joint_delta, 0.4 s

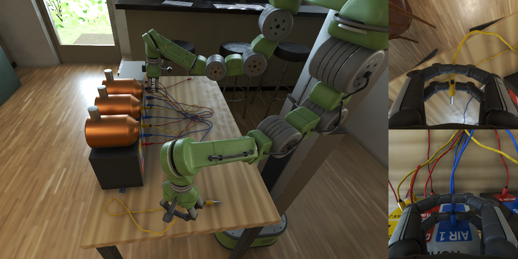R joints 13 14 48 52 124 144 21, 581 -311 128, 6 0 -100, 1 100 0, 0, tips 19 -6 129, 18 3 129, -18 11 129, -18 -12 128. L joints 20 -12 79 39 129 137 -100, 485 336 95, -2 -3 -100, 87 -49 0, 0, tips 18 6 130, 18 -5 130, -18 -13 128, -18 10 128. Torso joints 708. Base. Camera 519 621 672, -14 -74 -66, -99 13 6

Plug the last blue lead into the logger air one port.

R495555455475520471524501t500519484i500472475m500471477r500529478 L498511492494501498503500t500481484i500530474m500529479r500471477 B500500500
